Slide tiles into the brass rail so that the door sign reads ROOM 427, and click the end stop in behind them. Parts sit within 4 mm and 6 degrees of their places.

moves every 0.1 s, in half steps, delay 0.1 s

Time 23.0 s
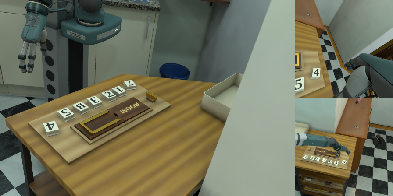C533 R429609449499600500489500401096t515488623i521606624m504606625e439530562

hold
Rm500498500
Ri498500500m500481499
Ri496500500m500456485
Ri495500500m501445462
Rm502459456
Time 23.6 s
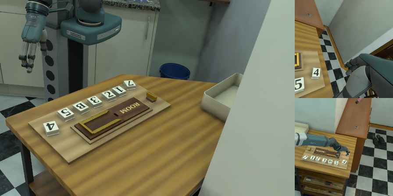C533 R429609449499600500489500401086t515488623i518605624m504573618e439530562

Ri498500500
Rm501496487
Rm501498493
Rt500501500i499499500m500500495
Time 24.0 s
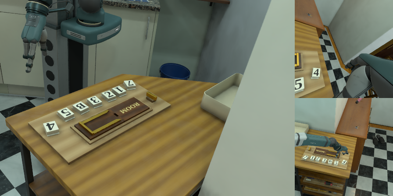C533 R429609449499600500489500401072t515488623i516605624m506544579e439530562

R509504508t500511501i499489501
R523512520499498498500t500514501
R542522537497494500500t500506501i500495501
R561532553496490498500t500513501i501487501m500500498
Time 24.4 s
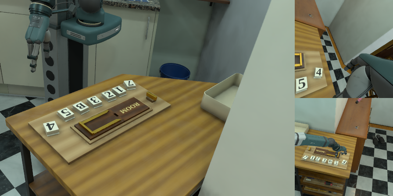C533 R433611453500600499490499400055t515499624i515595625m506544575e440528565

R574538563494488500500t500505500i501494500m501500500
R582542569495488497500t500503500i500497500
R584544570495488497500t500506500i500495500m500499500
R584544570495486497500t500500499i500501500m499500500
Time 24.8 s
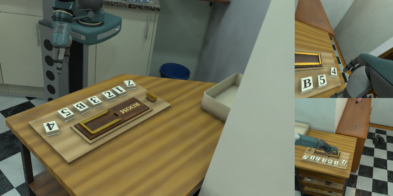C533 R449620467501600495499495400046t515505625i515588626m507544574e444524575

R585544572496484498500t500499500
R587544571497484497500
R587544571496482495500i500501500
R587544571496482495500
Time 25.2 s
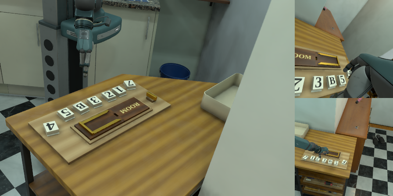C533 R464628480504600492509491401047t515505625i515589626m506544574e447522580

R587544571496480495500
R588544572496480495500
R588544572496478495500
R587544571496478495500
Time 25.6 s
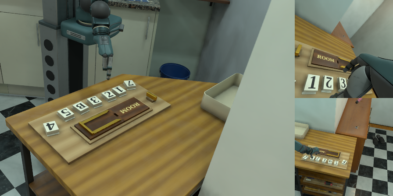C533 R481637495508599489523487403047t515504625i515589626m506544574e450522582

R583542566498478494500
R575538560498480494500
R559528547499484496500
R541520533500490497500
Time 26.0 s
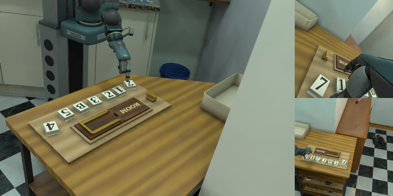C533 R498646508513598488538484409047t515504625i515589626m506544574e456523580

R525512520500494497500
R513504510
hold
hold
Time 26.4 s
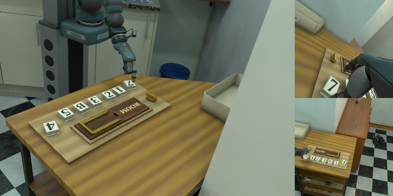C533 R501647511514598488540483410047t515504625i515589626m506544574e458524579

R502502499t500499500
R504506499504500502500t500503500i500497500
R506512498510498505500
R506520498511498507500i500496500
R506524498511500507500t500503500i500496500
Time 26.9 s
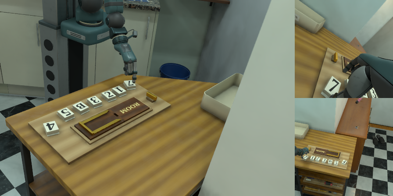C533 R502649511512599491541487410044t515506625i516587626m506544574e459524578

R506526498511500504500
R503524497510500505500t500503500i500496500
R502520499508500503500i500496500
R502514499505500503500t500503500i500496500
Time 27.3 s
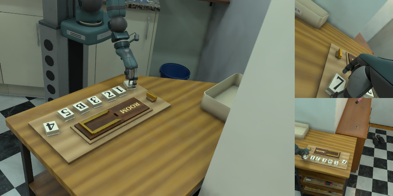C533 R503655511508600500541496409039t515509625i516582626m506544574e462527573

R502508499i500495500
Rt500503500i500495500
Rt500503500i500495500
Rt500504500i500494500
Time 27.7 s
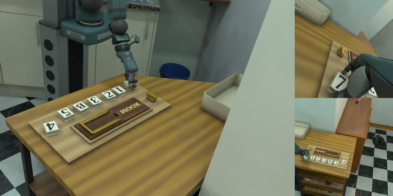C533 R503656511507600501541498409034t515512625i516577626m506544574e463527572

Rt500504500i500494500
Rt500504500i499494500
Rt500503499i500496499
Rt500507499i500493498m501500498
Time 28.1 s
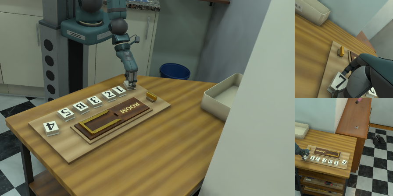C533 R503656511507600501541498409029t515514625i515572626m506544574e463527572

Rt500511498i501489497m501500497
Ri501490498m500500497
R500496500i501490498m500500497
R499480498t501510499m500500497
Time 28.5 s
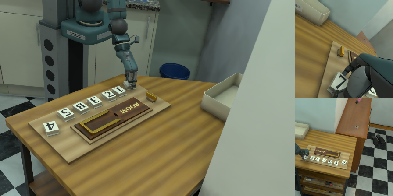C533 R503656511507600501541498409028t515515624i515571625m506544571e463527572

R499466496i501491498m500500497
R499462480497498503500t501509499m500500497
R499470459495496507500i501492499m500500497
R498484436495492510500m500500497
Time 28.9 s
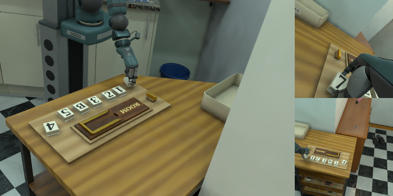C533 R503650509507600501542498409028t515515624i515571625m506544568e460525576

R496494422492490512500m500500497
R495498415490488513500
R493498414490488513500t500508499m500501498
R494498416490488513500
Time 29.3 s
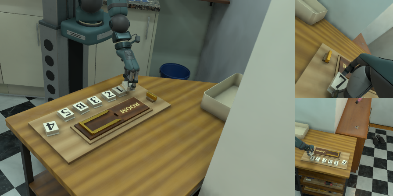C533 R502648494498600496548497412028t515515624i515572626m506544564e461528569

R494498413490488513500
R495498415492486515500
R495498417492486515500
R495498426492488512500
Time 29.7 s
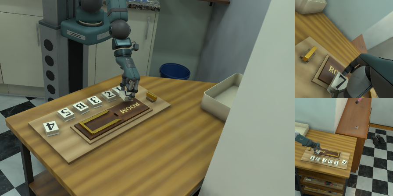C533 R501648475489599489556498417029t515515624i515572626m506545563e463534560

R495500436492490509500
R495500451494492508500
R497498469
R498498486497498503500
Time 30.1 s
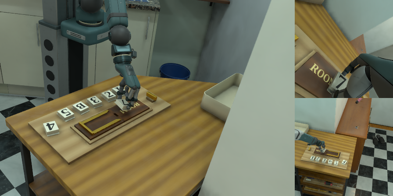C533 R500648461482597484563499422029t515515624i515572626m506545563e464539553

hold
hold
hold
R498514501
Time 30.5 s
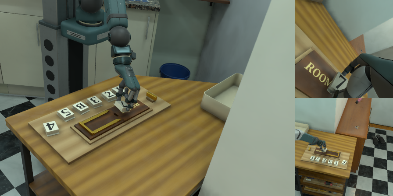C533 R499648459481597482564498423029t515515624i515572626m506545563e464540552

R497526503501498502500
R494528500
R493518495498500501500
R493510495494492505500
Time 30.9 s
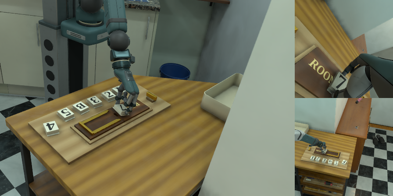C533 R498652459480596482564499423029t515515624i515572626m506545563e464541550

R496506498489482512500
R495502497486478515500
R492502494486480515500
R489502491491488511500
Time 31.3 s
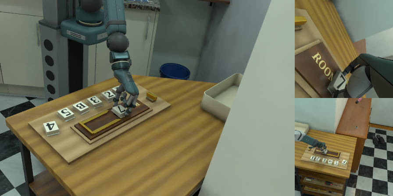C533 R497653458475593472573499431029t515515624i515572626m506545563e465542550

R489502491
R492502494498500501500
hold
hold
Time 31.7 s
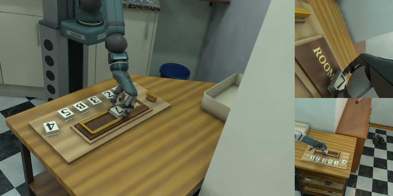C533 R496653457473591468575499434029t515515624i515572626m506545563e464542549

R499500498t499508499
Rt499506500i501494499
Rt500502500i500498500
R499500498t501499500i500501500
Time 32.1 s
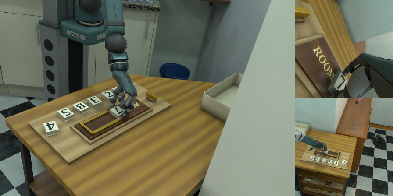C533 R496653457473591468575499434030t514514624i515572626m506545563e464542549

Rt501497500i500503500
R499498498t500495500i500505500
R499482498505506496500t500487500i500518500m500499505
R499464498512514492500t500491500i500515500m500498507
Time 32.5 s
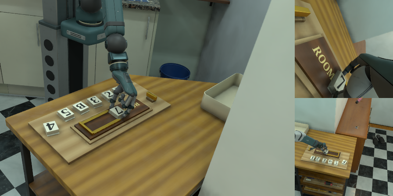C533 R495652456473592470574499433039t515508624i515580626m506544564e464542549

R497448497521526485500t500497500i500509499m500498508
R495442497528536481500m500500506
R491456502536550474500m500501504
R488478508540560473500
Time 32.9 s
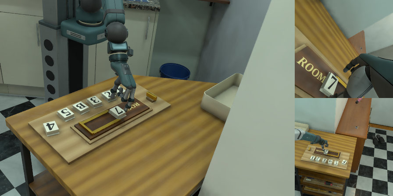C533 R495643457480597490559504419046t515504624i515588625m506543572e462539552

R485494510543568474500
R483502511544572478500m500500501
R480504514543574482500
R482504516540574485500
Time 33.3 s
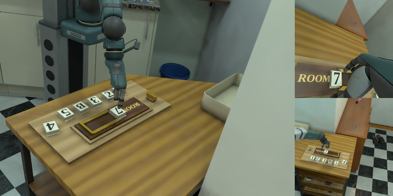C533 R493641461502597526516525404046t515505624i515588625m506544574e461541549

R480506517538576489500
R482506518539578493500
R483506520537578497500
R483506523535578501500
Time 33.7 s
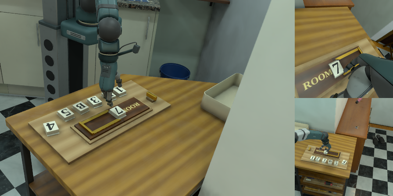C533 R490642465529586543468551420046t515505624i515588625m506544574e460544545

R484504524534578506500
R485504526533576511500
R488504526531574515500
R488504526530574519500
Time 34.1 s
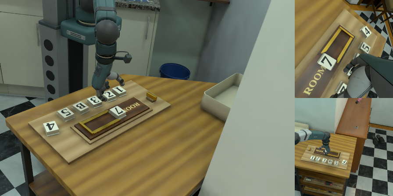C533 R487643470549577540431562464046t515505624i515588625m506544574e460548542

R491502526529572525500
R492500528529570528500
R494502526529568533500
R493504529527566538500
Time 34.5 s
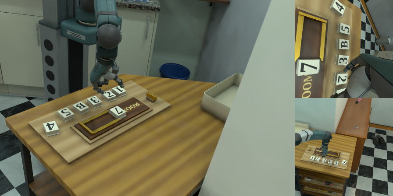C533 R485643476553580529415550517046t515505624i515588625m506544574e461552539

R495512531524562540500
R495516531522558544500
R495520531519550544500
R495522528515542540500
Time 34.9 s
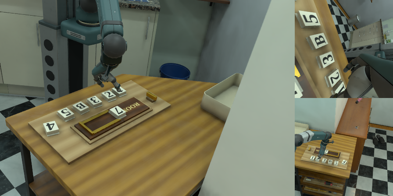C533 R483646482539589523423518561046t515505624i515588625m506544574e464558535

R497518521510530531500
R498512513507518520500
R498506507505508509500
R500504503503502503500
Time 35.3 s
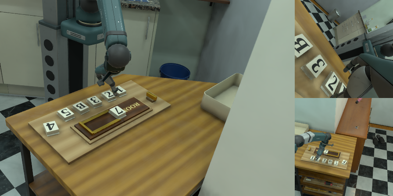C533 R482649486525594523434499575046t515505624i515588625m506544574e466563533

R500500500
hold
Rt500505500i500494500
R499504498
R497510500502498499500i500494500
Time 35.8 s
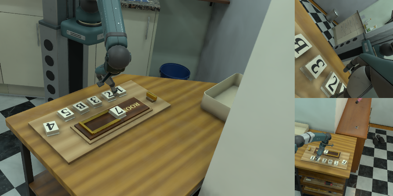C533 R482650486524594523434498575045t515506624i515587625m506544574e466564532

R496516498503498497500t500504500i500494500
R496520498503498497500t500504500i500495500
R497522500502498499500t500504500i500495500
R500520500500498497500t500503500i500495500
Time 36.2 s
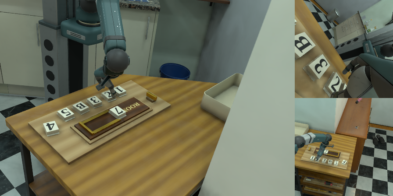C533 R481652485525593525434498575035t515511624i515579625m506544574e466566531

R500516500500498497500t500504500i500495500
R500512500502498499500t500504500i500496500
Rt500504500i500496500
R500502500t501502500i501499500
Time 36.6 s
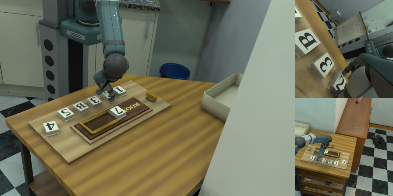C533 R481656485526593526432498574029t514515624i515574625m506544574e466568530

Rt501506499i501495499m500500498
R500502500t501510499i501491499m500500497
Rt501510499m500500497
Rt501511499i501489499m500500497
Rm500500497
Ri501490498m500500497
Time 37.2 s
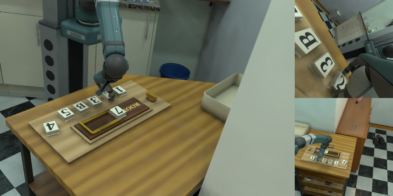C533 R481656485526593527432498574027t514516624i515573626m506544570e466569530

R500498500m500500497
R500482500498496494500t502510499i501491498m500500497
R499464498495490488500i501492499m500500497
R497442500493484482500t501509499m500500497
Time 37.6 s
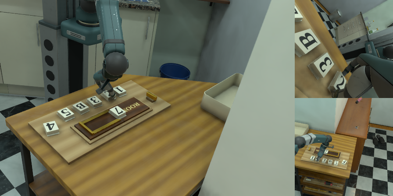C533 R481653485529592526430502571028t515516624i515572625m506544566e466565532

R499432498492476475500
R502442493487464466500t500508499i501492498m500501498
R505462488482454460500
R508482485479446457500
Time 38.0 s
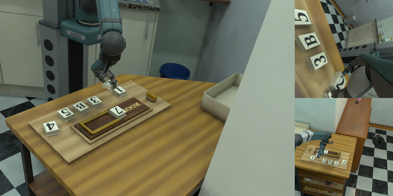C533 R482642484542587526420522555028t515516624i516573625m506544563e463556536

R511496482475440458500i500493499
R514502480475434461500
R514500480473432465500
R516500479471430469500
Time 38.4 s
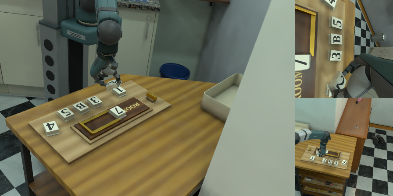C533 R485640480553577535417555504028t515516624i515573625m506545563e460547543

R517500480469428473500
R518500482468426478500
R520498480467424483500
R521496482466422487500
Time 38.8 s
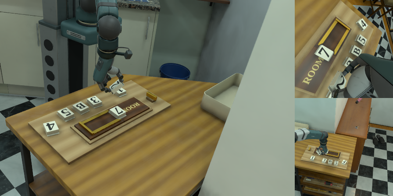C533 R489640476544578544439562451028t515516624i515573625m506545563e460543547

R523496483465422493500
R522496486465424496500
R522494486463424500500
R524494488461422504500
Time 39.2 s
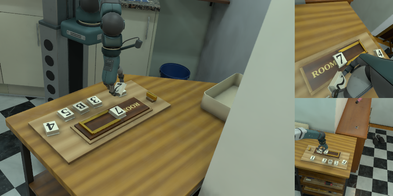C533 R492640473521588542481546413028t515516624i515573625m506545563e460539552

R525496489460422508500
R525500489458424512500
R526506491458428515500
R528516492457430518500t499507499
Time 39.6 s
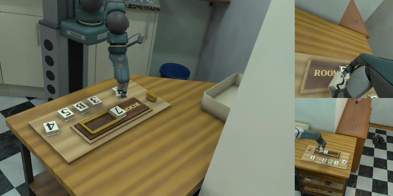C533 R496640470498598522525521406028t515516624i515573625m506545563e461536555

R528524489456434522500
R525530489459440522500
R523532491464450520500
R518526493473466515500
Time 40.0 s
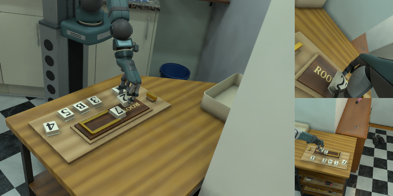C533 R501646466480596483567501425028t514516624i515573625m506545563e464537556

R513518497482478510500
R507508499491488505500
hold
hold
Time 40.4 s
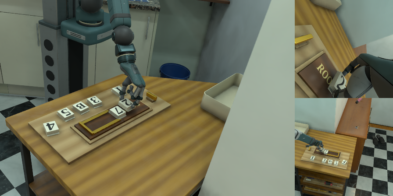C533 R503648465477594473574499433028t514516624i515573625m506545563e465538555

hold
R500514500494498500500
R498526501490494501500
R498526501
R499514498
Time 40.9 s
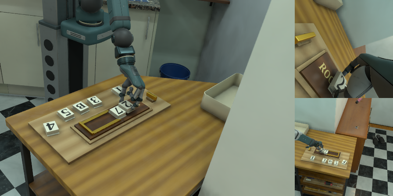C533 R503651465478593469575496434028t514516624i515573625m506545563e466539554

R490506488497500503500
R478502477495500504500
R474502472495500504500
R478502474495500504500
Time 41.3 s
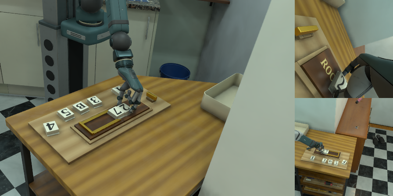C533 R500653462476591467576496435028t514516624i515573625m506545563e466540552

R479502478495500504500
R483502483
R491502489498500501500
hold
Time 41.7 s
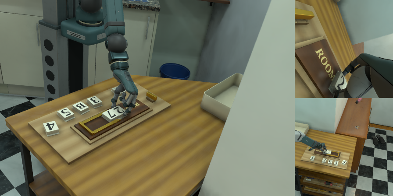C533 R496653458474590464576496435028t513516624i515573625m506545563e464542550

R499500498t502507500
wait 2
R500502500t501506499i501494499
R499502498t500502500i500498500
Rt500499500i500501500
R500498500t500497500i500503500
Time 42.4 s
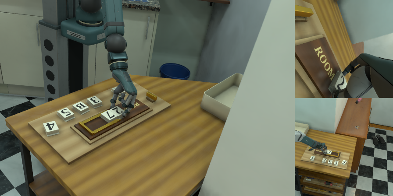C533 R495653457474590464576496435029t514516624i515573625m506545563e464542550

R499484498t500495500i500505500
R492468497499502498500t501486500i500515500m500499505
R471468485497506500500t501491500i500513500m500498507
R448478473494510500500t501495500m500498507
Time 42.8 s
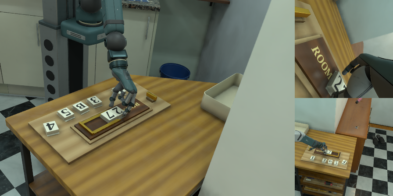C533 R494649456474589464575496434043t514506625i515584626m506544566e462540551

R424492460494514500500m500500506
R404500453492518499500t500501500m500501504
R398506448492518499500t500501500m500501503
R395506445493518501500
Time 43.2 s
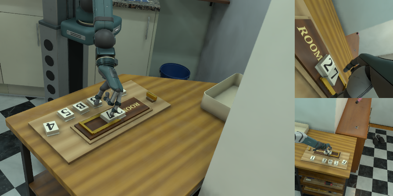C533 R480647449471588463569493428047t515504625i515589625m506543573e458540549

R394504446493518501500
R395504448491518502500
R404504453491516502500
R418504459493512501500
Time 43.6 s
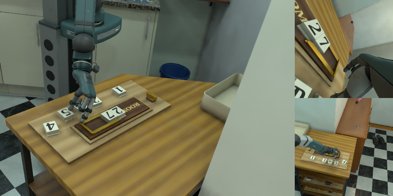C533 R459648438466586463559489420047t515505624i515589625m506544574e450545543

R438502471494510502500
R459500483496506501500
R479500491
R492500497
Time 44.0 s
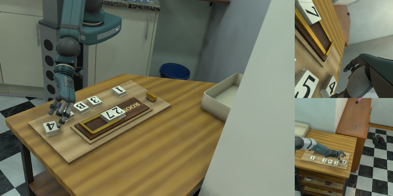C533 R445649431462584462553486416047t515505624i515589625m506544574e445548540

hold
hold
R500506500504500499500t500504500i500495500
R500512497508500501500
